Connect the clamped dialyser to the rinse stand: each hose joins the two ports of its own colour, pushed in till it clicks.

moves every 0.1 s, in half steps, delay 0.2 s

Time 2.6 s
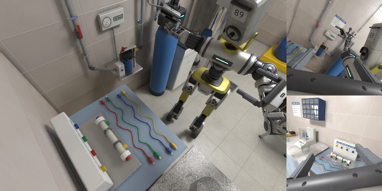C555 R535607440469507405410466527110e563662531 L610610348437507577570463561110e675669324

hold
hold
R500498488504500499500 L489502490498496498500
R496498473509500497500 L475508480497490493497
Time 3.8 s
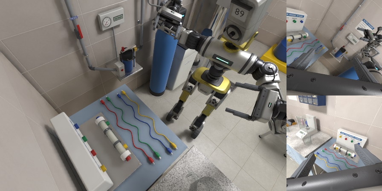C555 R532606416472534410406472519105e536641515 L590618331418527551539461583102e675661322

R496524422518508491500e457476394 L461530462490466484500
R495532426518510491500e470482406 L465530464490464484500
R496542431514512490500e481488424 L471530467490464484500
R498550435510516489495e487496441 L474534470490466484495
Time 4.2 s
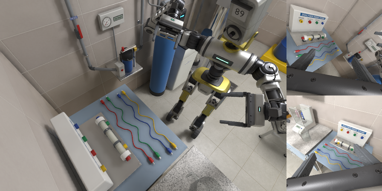C555 R531611399471549418405477520101e521636489 L581625322413540527512464592098e674658322

R499556441507518491500 L480534473490466484500
R500562447503518492497 L486534476492466485500
R501568454499520492500 L493538481492466485500
R502570458497520491500 L496538483490466484496
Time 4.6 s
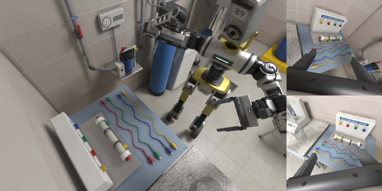C555 R530622385466558426406482529093e517635474 L576632316414552501484471594093e674655321

R504572460497520491500 L502540486490466486500
R504572462495520491495 L508542489490466486500
R504572460495520491500 L513546492490466486500
R504570458495520491497 L519546497490466486496
